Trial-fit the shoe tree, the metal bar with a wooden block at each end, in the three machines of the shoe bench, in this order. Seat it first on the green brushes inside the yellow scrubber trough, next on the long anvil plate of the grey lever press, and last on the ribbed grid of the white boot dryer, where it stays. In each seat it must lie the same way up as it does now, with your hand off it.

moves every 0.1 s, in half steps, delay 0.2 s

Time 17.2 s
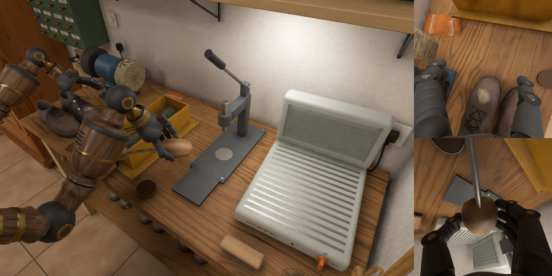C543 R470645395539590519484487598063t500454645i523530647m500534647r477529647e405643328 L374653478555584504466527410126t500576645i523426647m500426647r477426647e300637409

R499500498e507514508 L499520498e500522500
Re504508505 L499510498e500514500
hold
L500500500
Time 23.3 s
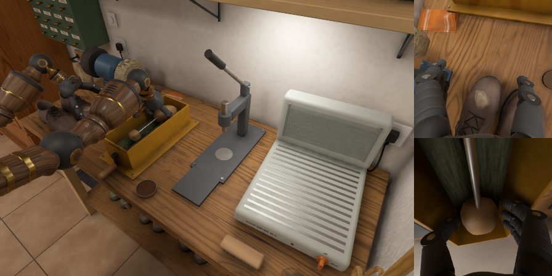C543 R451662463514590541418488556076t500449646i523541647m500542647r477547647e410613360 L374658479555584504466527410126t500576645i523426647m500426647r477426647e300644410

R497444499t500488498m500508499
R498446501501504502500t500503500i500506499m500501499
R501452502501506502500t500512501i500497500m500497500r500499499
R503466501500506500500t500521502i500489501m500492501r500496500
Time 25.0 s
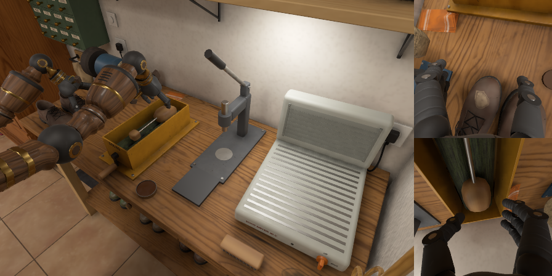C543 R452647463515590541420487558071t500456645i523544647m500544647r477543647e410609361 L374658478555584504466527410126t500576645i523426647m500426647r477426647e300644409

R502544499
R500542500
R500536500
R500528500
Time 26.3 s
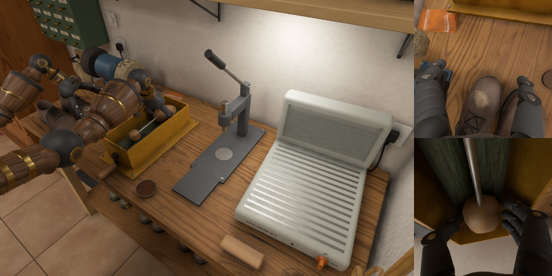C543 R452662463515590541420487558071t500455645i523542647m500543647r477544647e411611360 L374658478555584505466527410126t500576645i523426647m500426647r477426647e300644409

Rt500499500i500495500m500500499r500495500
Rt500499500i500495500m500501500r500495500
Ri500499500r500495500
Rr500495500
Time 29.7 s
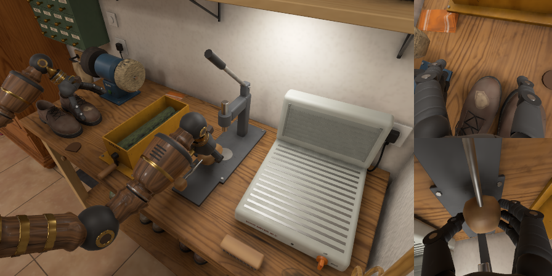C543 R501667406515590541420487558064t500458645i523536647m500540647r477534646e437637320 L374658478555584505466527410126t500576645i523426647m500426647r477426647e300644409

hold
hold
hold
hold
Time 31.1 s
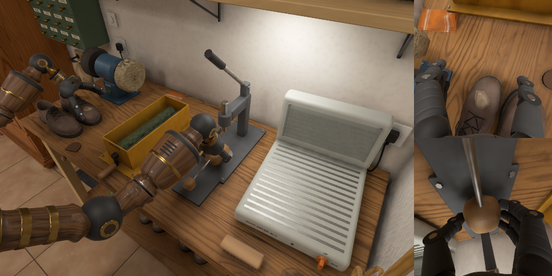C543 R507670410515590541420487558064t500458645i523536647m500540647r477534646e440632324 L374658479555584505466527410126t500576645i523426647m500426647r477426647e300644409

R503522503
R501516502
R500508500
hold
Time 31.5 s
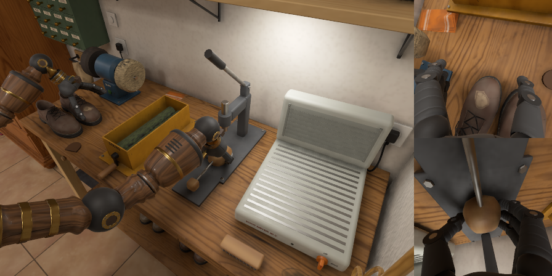C543 R509675412515590541420487558064t500458645i523536647m500540647r477534646e440629327 L374658478555584505466527410126t500576645i523426647m500426647r477426647e300644409

hold
Rt500510499i500494499m500495499r500495499
Rt500499500i500499500m500499500r500499500
Rt500498500i500502500m500502500r500502500
Rt500497500i500503500m500503500r500503500
Rt500497500i500504500m500504500r500504500
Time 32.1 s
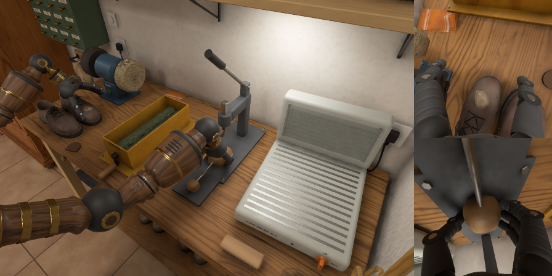C543 R509676412515590541420487558066t500456645i523536647m500540647r477535646e440629327 L374658478555584504466527410126t500576645i523426647m500426647r477426647e300644409

Rt500493500i500511500m500508500r500511500
Rt500488500i500513500m500509500r500514500
Rt500487500
Rt500489500
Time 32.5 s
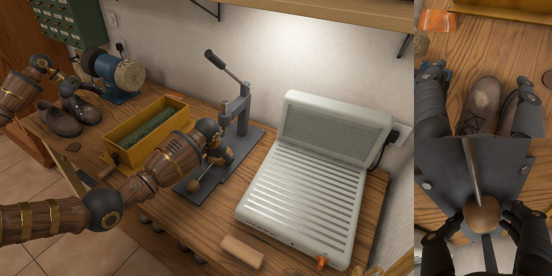C543 R509676412515590541420487558076t500453645i523543647m500546647r477542647e440629327 L374658478555584505466527410126t500576645i523426647m500426647r477426647e300644409

Rt500492499
hold
Rt500498499
R500498500t500500499
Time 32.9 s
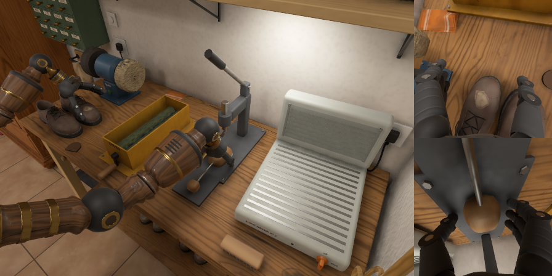C543 R509676412515590541420487558092t500441645i523551647m500551647r477551646e440629327 L374658478555584505466527410126t500576645i523426647m500426647r477426647e300644409

R500496500t500501500
R500484500t500503500
R499466498t500506501
R495454493508500497500
R487452481519502493500
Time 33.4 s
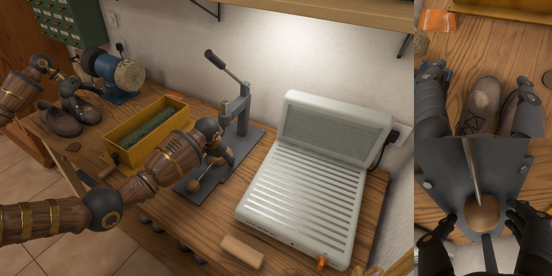C543 R509675412515590541420487558092t500441644i523551647m500551647r477551646e440629327 L374658478555584504466527410126t500576645i523426647m500426647r477426647e300644409

R481462471526502490500 L499498498
R478474468529502487500
R476482470528500488500t500501500
R479488478524500491500
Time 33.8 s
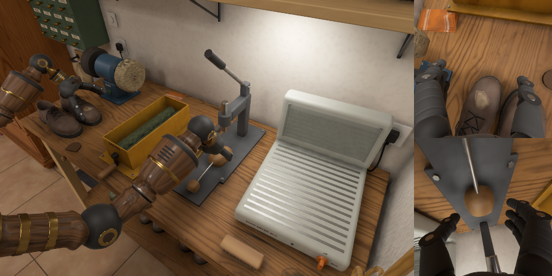C543 R507665409520584551420484557087t500446645i523551647m500551647r477551646e439637318 L374658478555584504466527410126t500576645i523426647m500426647r477426647e300644410

R488492485517500494500
hold
hold
R500500500
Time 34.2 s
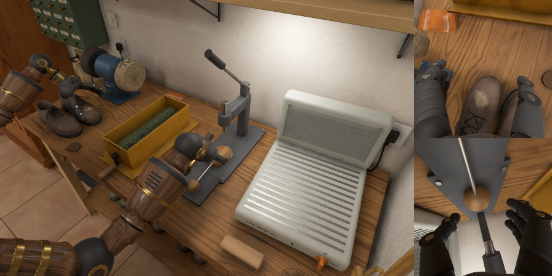C543 R503662404526572564419480555087t500447645i523551647m500551647r477551646e436646304 L374658478555584504466527410126t500576645i523426647m500426647r477426647e300644409

hold
R505502507t500502500m500499500r500499500
R514510521500502500500t500507500i500497500m500496500r500496500
R522522532t500502500i500499500m500499500r500498500
R525536534500502500500t500508500i500496500m500496500r500495500
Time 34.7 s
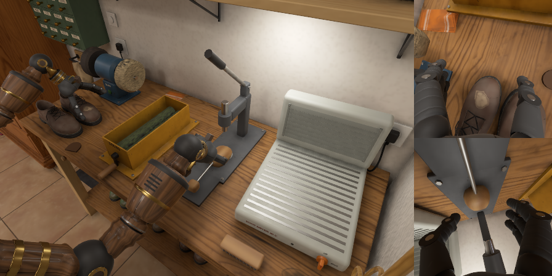C543 R504662405526572565419480555086t500447645i523551647m500551647r477551646e436646304 L374658478555584505466527410126t500576645i523426647m500426647r477426647e300644409

R520542527t500499500i500499500m500501500r500501500
R511542513499502498500m500501500r500501500
R503536503m500501500
R500530500
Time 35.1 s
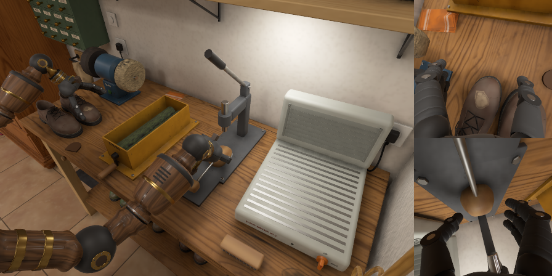C543 R509669411526572564419480556078t500452645i523549647m500548647r477547646e436643312 L374659479555584504466527410126t500576645i523426647m500426647r477426647e300644409

R500518500
hold
hold
R499504498501500502500t500506500i500495500m500495500r500495500
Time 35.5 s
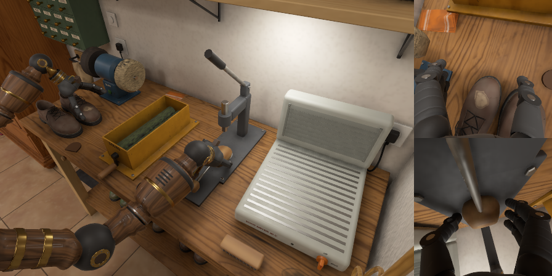C543 R509675412527572564419481556082t500450645i523549647m500549647r477549646e435643312 L374658478555584505466527410126t500576645i523426647m500426647r477426647e300644409

hold
Rm500495500r500495500
Ri500495500m500495500r500495500
Ri500495500m500495500r500495500
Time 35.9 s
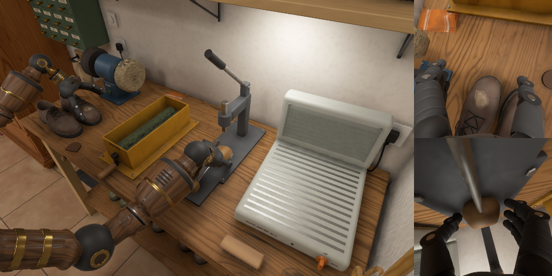C543 R509675412528572564419481556076t500452645i523546647m500546647r477546646e435643312 L374658478555584505466527410126t500576645i523426647m500426647r477426647e300644409

R498502501i500495500m500495500r500495500
Rt500505500i500495500m500495500r500495500
Ri500495500m500495500r500495500
Rt500505500i500495500m500495500r500495500
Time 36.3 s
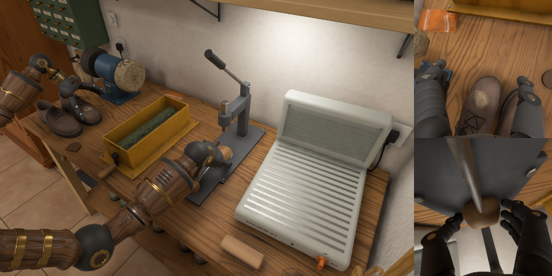C543 R509675412528572564419481556069t500454645i523540647m500541647r477540646e435643312 L374658478555584505466527410126t500576645i523426647m500426647r477426647e300644409

Rt500499500i500495500m500500499r500495500
Ri500495500m500501500r500495500
Ri500500499r500495500
Rr500495500
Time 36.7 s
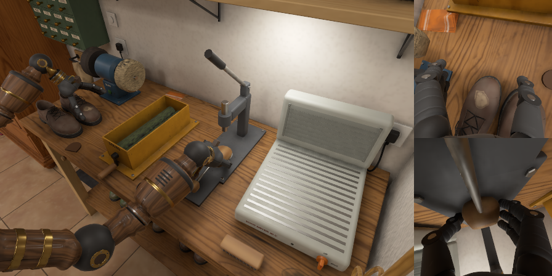C543 R509675412527572564419481556066t500455645i523536647m500539646r477534646e435643312 L374658478555584505466527410126t500576645i523426647m500426647r477426647e300644409

Rt500501500i500501500r500495500
Rr500495500
Rr500499500
Rt500507500i500497500m500497500r500497500
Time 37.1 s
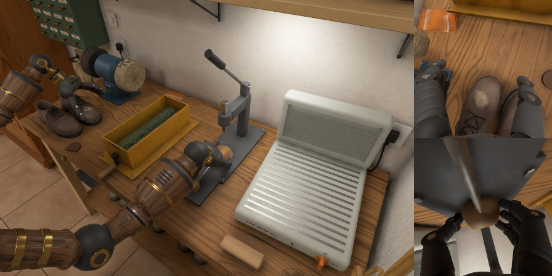C543 R509675412527572564419481556068t500454645i523537647m500540647r477529647e435643312 L374658478555584505466527410126t500576645i523426647m500426647r477426647e300644409

Rt500514499i500493499m500493500r500494499
Rt500520498i500490499m500490499r500491498
hold
R499494496t500519497i500489498m500489498r500489497
R495480493
R494462483500502500500
R491450469500506500500t500519497m500490499r500490498
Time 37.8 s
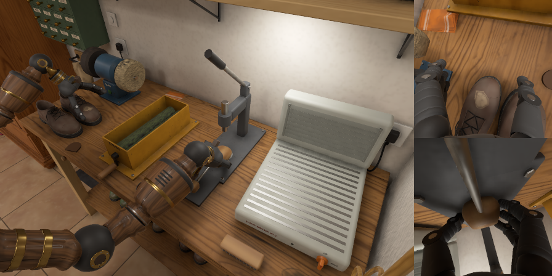C543 R509675411527572564420480556063t500457645i523535647m500538647r477528646e435644312 L374658478555584504466527410126t500576645i523426647m500426647r477426647e300644409

R490442455500510500500
R492438441500514500500
R505440432500520500500
R525450427500526500500
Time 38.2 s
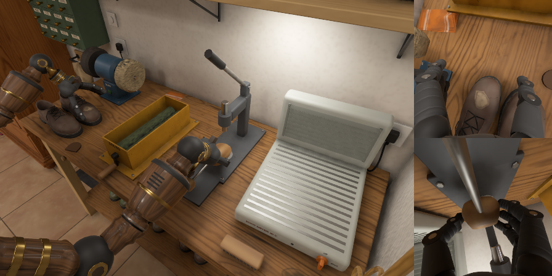C543 R507664404531572562423481561063t500457645i523535647m500538647r477528646e435646306 L374658478555584504466527410126t500576645i523426647m500426647r477426647e300644409

R545466431500532500500
R560484438501534502500
R569494445500536500500
R571498449500536500500
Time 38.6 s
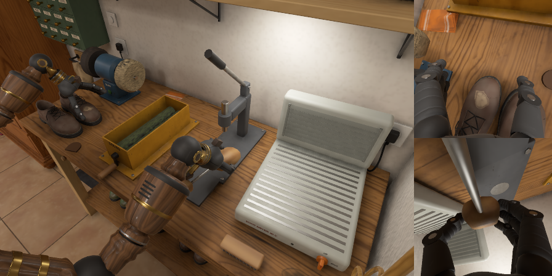C543 R514655389543572555437481575063t500457645i523535647m500538647r477528646e439646295 L374658478555584504466527410126t500576645i523426647m500426647r477426647e300644409

R572500451500536500500
R573500448500536500500
R571500449500536500500
R571498449499536498500
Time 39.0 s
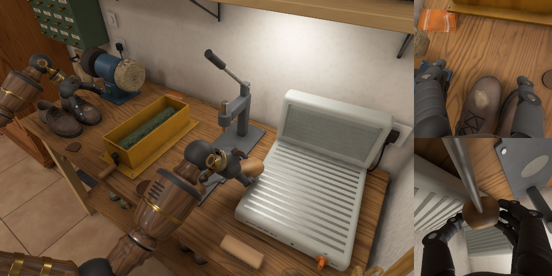C543 R530655377556572541460480589063t500457645i523535647m500538647r477528646e444642292 L374658478555584505466527410126t500576645i523426647m500426647r477426647e300644409

R573500450499536498500
R573500450500536500500
R572500451500536500500
R571498449498536501500
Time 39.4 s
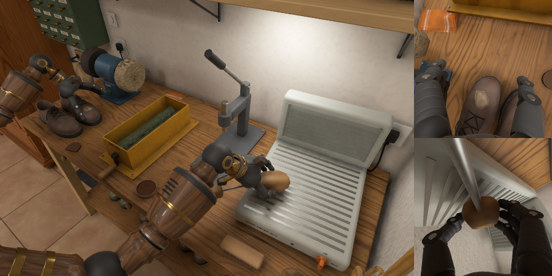C543 R547656366565572525485480597063t500457645i523535647m500538647r477528646e448637294 L374658478555584505466527410126t500576645i523426647m500426647r477426647e300644409

R572498451497536499500
R570498453499536498500
R560500459500530500500
R550498467500524500500
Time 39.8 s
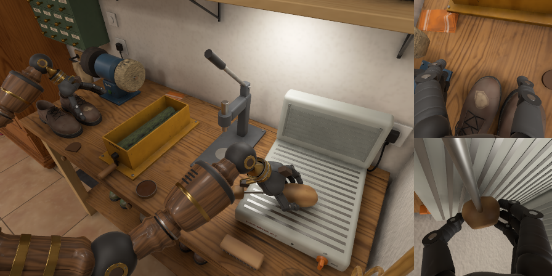C543 R563656355569572506512480597063t500457645i523535647m500538647r477528646e454629300 L374658478555584505466527410126t500576645i523426647m500426647r477426647e300644409

R532498478499516498500
R512498491
R499498498500502500500
hold
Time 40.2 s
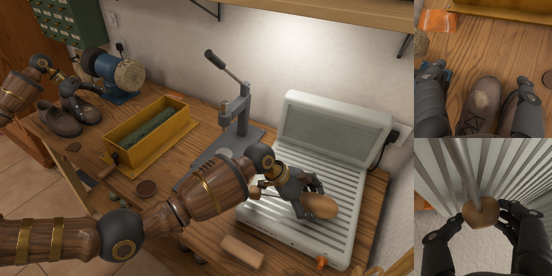C543 R572656348570572495527480594063t500457645i523535647m500538647r477528646e458620307 L374658478555584505466527410126t500576645i523426647m500426647r477426647e300644409

hold
R506510500
R512522498
R510526498
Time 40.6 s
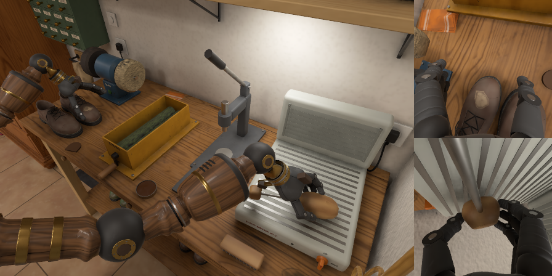C543 R572656348569572495527480594063t500457645i523535647m500538647r477528646e458619307 L374658478555584505466527410126t500576645i523426647m500426647r477426647e300644409

R506522500
R502518499
R500514500
hold
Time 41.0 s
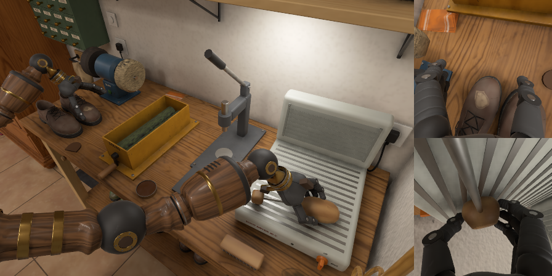C543 R575662348569572495527480594063t500457645i523535647m500538647r477528646e459617310 L374658478555584505466527410126t500576645i523426647m500426647r477426647e300644409

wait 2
R499500498t500515498i500493499m500493499r500492498
R499498498t500505500i500498500m500497500r500497500
Rt500499500i500501500m500501500r500501500
Rt500498500i500502500m500502500r500502500
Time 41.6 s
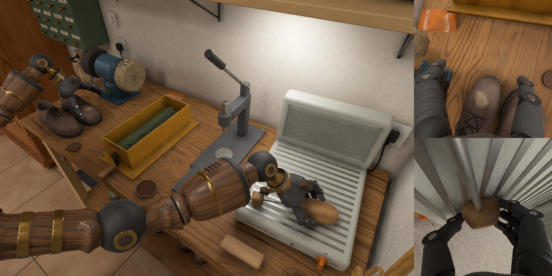C543 R575663348569572495527480594064t500457645i523535647m500538647r477528646e459616310 L374658478555584505466527410126t500576645i523426647m500426647r477426647e300644409

Rt500497500i500503500m500503500r500503500
Rt500496500i500504500m500504500r500504500
Rt500488500i500515500m500512500r500520500
Rt500483500i500522500m500519500r500528500
Rt500473499i500527500m500525500r500531500
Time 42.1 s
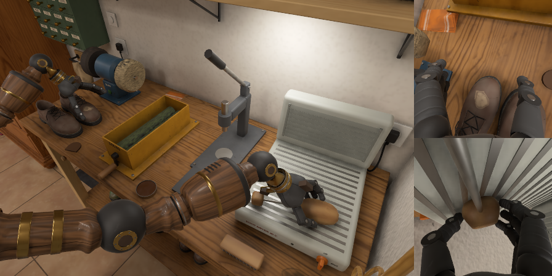C543 R575663348569572495527480594070t500453645i523538647m500541647r477531647e459616310 L374658478555584505466527410126t500576645i523426647m500426647r477426647e300644409

Rt500473497i500525499m500519500r500524500
Rt500481498m500511500
Rt500493499m500509499r500510499
Rt500498500
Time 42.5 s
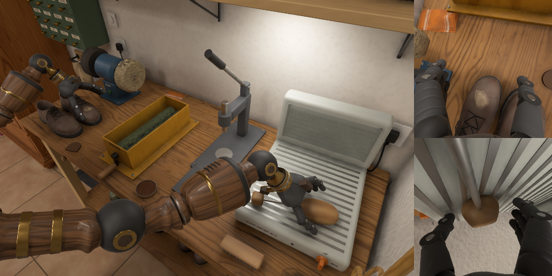C543 R575663348570572495527481594117t500431645i523566647m500565647r477564648e459616310 L374658478555584505466527410126t500576645i523426647m500426647r477426647e300644409

Rt500501501
Rt500503501m500501500
Rt500504502
Rt500505502
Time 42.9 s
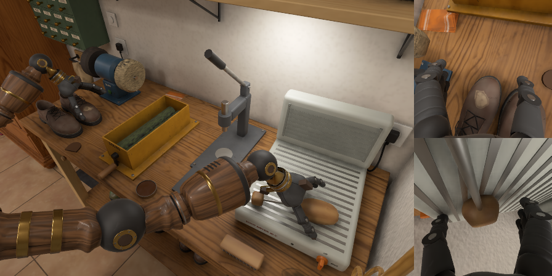C543 R575663348569572494527481594126t500423644i523574646m500574646r477574647e459616310 L374658478555584505466527410126t500576645i523426647m500426647r477426647e300644409

R502502499
R502498499t500505502
R501482502
R496464501
R486444503t500499500
R474432505t500497499
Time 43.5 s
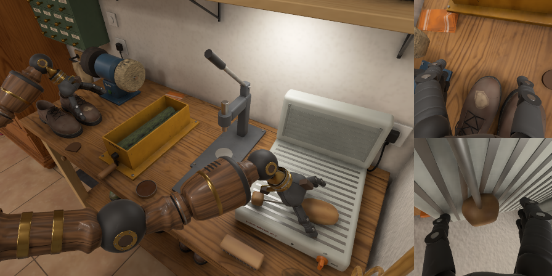C543 R575661348569572495527481594126t500427646i523574646m500574646r477574646e459616310 L374658478555584504466527410126t500576645i523426647m500426647r477426647e300644409

R457430511
R440436517
R429442521
R425448521
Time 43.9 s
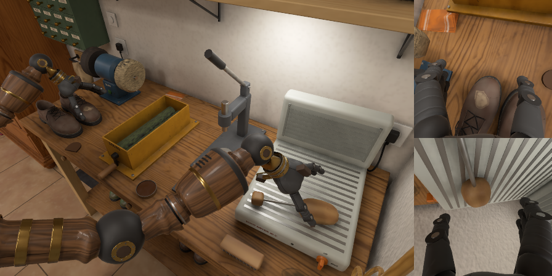C543 R569648349570572495527480594126t500426646i523574646m500574646r477574646e458621306 L374658478555584505466527410126t500576645i523426647m500426647r477426647e300644409

R425452521
R429458521
R440464517
R455472512
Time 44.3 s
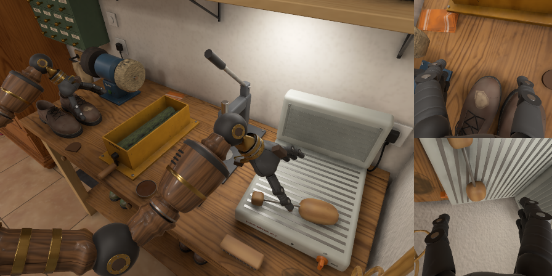C543 R553636354570572495527480594126t500425645i523574646m500574646r477574646e454628303 L374658478555584504466527410126t500576645i523426647m500426647r477426647e300644409

R477486506
R492496503
hold
hold
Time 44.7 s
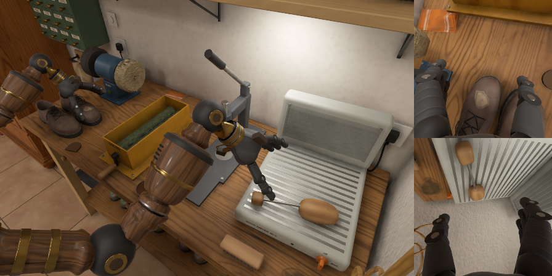C543 R543630357570572495527480594126t500425645i523574646m500574646r477574646e452630305 L374658478555584504466527410126t500576645i523426647m500426647r477426647e300644409

hold
hold
hold
hold
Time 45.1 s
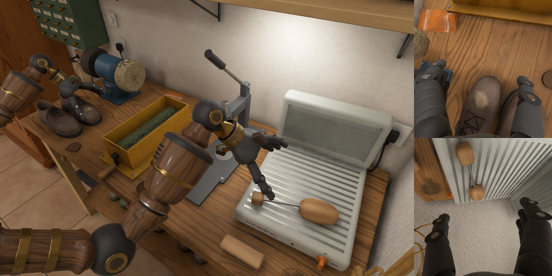C543 R543630357569572495527480594126t500425645i523574646m500574646r477574646e452630305 L374658478555584505466527410126t500576645i523426647m500426647r477426647e300644409

hold
hold
hold
hold
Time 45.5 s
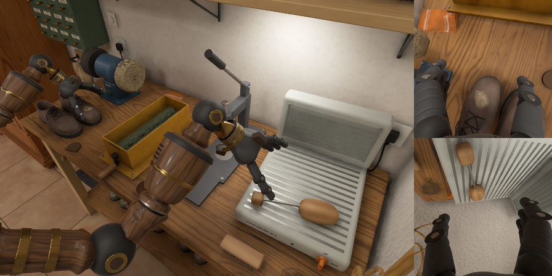C543 R543630357569572495527480594126t500425645i523574646m500574646r477574646e452630305 L374658478555584505466527410126t500576645i523426647m500426647r477426647e300644409

done
